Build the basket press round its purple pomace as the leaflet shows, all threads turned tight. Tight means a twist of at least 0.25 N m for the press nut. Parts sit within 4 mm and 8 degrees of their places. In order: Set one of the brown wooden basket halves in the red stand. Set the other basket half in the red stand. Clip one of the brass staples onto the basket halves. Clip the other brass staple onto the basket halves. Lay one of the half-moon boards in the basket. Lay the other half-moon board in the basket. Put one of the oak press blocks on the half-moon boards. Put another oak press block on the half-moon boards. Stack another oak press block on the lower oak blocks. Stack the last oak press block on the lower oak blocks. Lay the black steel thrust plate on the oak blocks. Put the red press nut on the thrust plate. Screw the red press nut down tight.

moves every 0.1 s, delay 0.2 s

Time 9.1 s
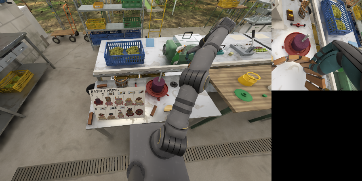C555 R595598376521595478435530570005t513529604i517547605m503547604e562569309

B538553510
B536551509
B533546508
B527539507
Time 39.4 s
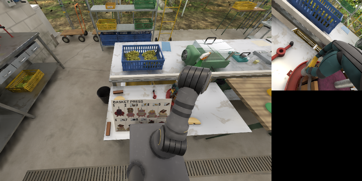C555 R585661362480598498489500599019t514518604i512561605m505537553e555562304

Rt502529490i504468488
Rt503510498i501488498
Rt503499500i499500500
Rt503499500i499501500
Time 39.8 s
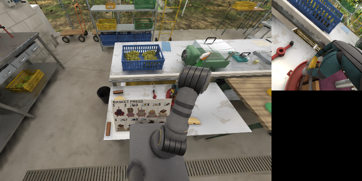C555 R585662362480598498489500599019t510518604i514562605m505537553e555562304

Rt501499500i499502500
Rt500499500i499502500
Rt500494500i499505500m500500501
Rt501490500i500509500m500499505
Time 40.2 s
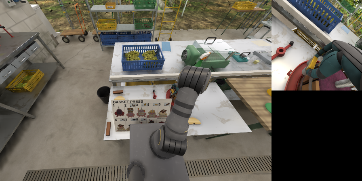C555 R585662362480598498489500599023t512515604i513564606m505537553e555562304

Rt501494500i500506500m500500505
Ri500502500m500500505
Rt500501500i500498499m500500505
hold
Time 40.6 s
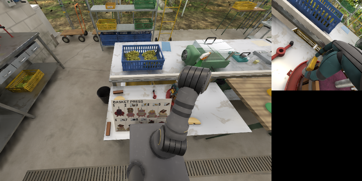C555 R585661362480598498489500599034t513508604i513571606m505537557e555562304

Ri500499500
Rm500500501
hold
hold
R500490500t500498500i500502500e494497497
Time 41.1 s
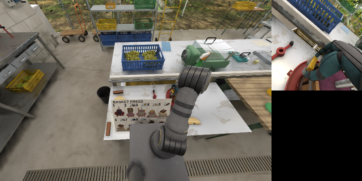C555 R585661362480598498489500599032t513509604i513570605m505537562e555562304

R499480500500499500500
R497474497500494500500
R495475493500487500500
R491476489499477501500
R488475485499470501500
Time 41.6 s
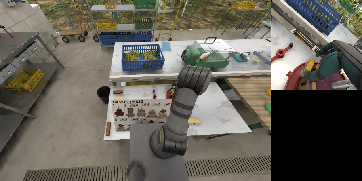C555 R584656362480598498488500599034t513507604i512571605m505537562e553560302

R486474483499465502500
R485474481499463502500
R484476482499462502500
R484478482499462501500
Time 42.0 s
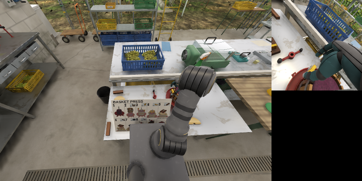C555 R581648357481598491457500590035t513507604i512572605m505537562e553558299

R483480484499462501500
R483483485499462501500
R483486486499462501500
R483489487499462501500
